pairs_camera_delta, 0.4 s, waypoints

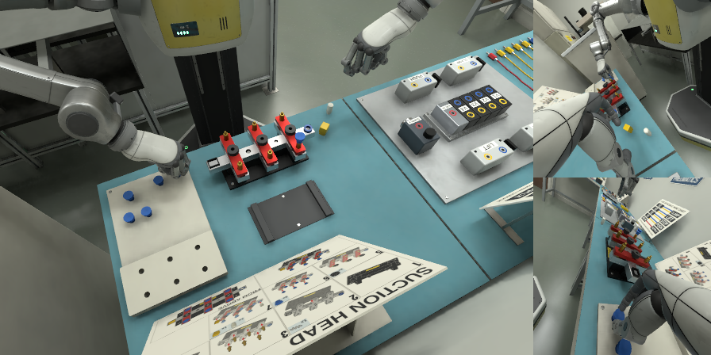R -222 -16 723, 1 52 86, 100 7 -5, 7, tips 16 34 133, 17 66 135, 7 48 68, -11 47 60. L 233 -261 726, 1 51 86, 90 -37 21, 28, tips 15 -20 122, 16 -82 123, 7 -47 80, -11 -43 71. Base. Camera 642, 0 -51 -86

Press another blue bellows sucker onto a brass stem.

R: position x=+5 y=-24 z=-30 rotation rx=+0.1 ry=+0.0 rz=+0.0 grip=-7 thumb thumb_x=+1 thumb_y=+17 thumb_z=-6 index index_x=+3 index_y=-16 index_z=-5 middle middle_x=+0 middle_y=+0 middle_z=+0 ring ring_x=+0 ring_y=-1 ring_z=+0 | L: position x=+0 y=+0 z=+0 grip=+1 thumb thumb_x=+0 thumb_y=+1 thumb_z=+0 index index_x=+0 index_y=+0 index_z=+0 middle middle_x=+0 middle_y=+0 middle_z=+0 ring ring_x=+0 ring_y=+0 ring_z=+0 | base forward=+0 left=+0 turn_left=+0.0
